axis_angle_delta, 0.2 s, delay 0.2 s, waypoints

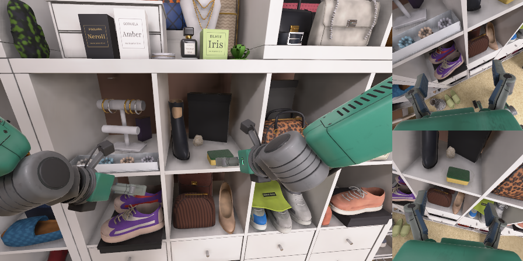R 558 -107 334, 85 17 -50, 20 -98 0, 108. L 485 215 290, 75 -13 -65, -17 -98 0, 116. Base. Head 2 20. Camera 136 4 581, 94 3 -35, 3 -100 0

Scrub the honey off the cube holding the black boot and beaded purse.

done
